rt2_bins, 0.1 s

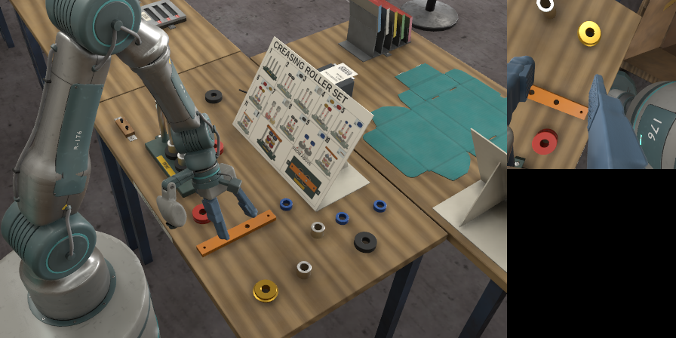R 361 -91 133, -5 -40 -92, -100 5 4, 71. Base. Camera -122 -680 1111, 49 50 -71, 72 -70 0

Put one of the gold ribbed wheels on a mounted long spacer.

0 125 110 117 124 128 113 54 128 128 128
